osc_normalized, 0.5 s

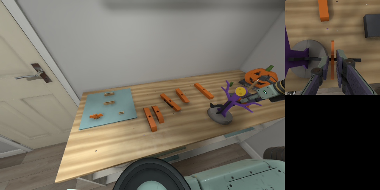R 742 -492 147, 38 13 -92, 36 -93 1, 15. Base. Head 12 43. Camera 237 18 549, 71 16 -68, 21 -98 0

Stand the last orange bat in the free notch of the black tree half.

[-0.006, 0.029, 0.438, 0.000, -0.001, 0.015, 0.50, 0.000, 0.000, 0.000, 0.000, 0.000]
